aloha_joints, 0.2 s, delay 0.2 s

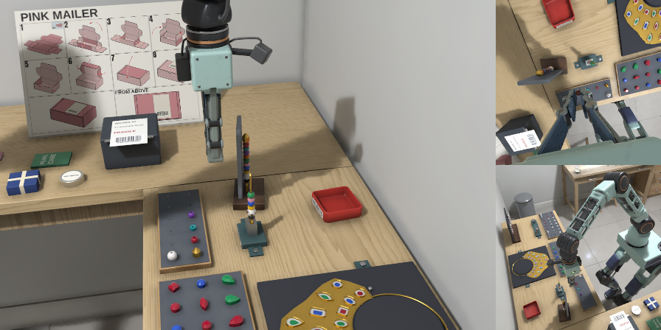R joints 12 33 36 85 -20 69 34, 551 117 159, -1 -1 -100, -11 -99 1, 11. Torso joints 323. Base. Camera 404 -637 594, 22 82 -52, 96 -27 -2
[0.207, 0.570, 0.630, 1.487, -0.353, 1.208, 0.586, 0.08, 0.323, 0.000, 0.000, 0.000]

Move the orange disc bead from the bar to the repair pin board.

[0.119, 0.601, 0.605, 1.678, -0.395, 0.997, 0.735, 0.04, 0.322, 0.000, 0.000, 0.000]
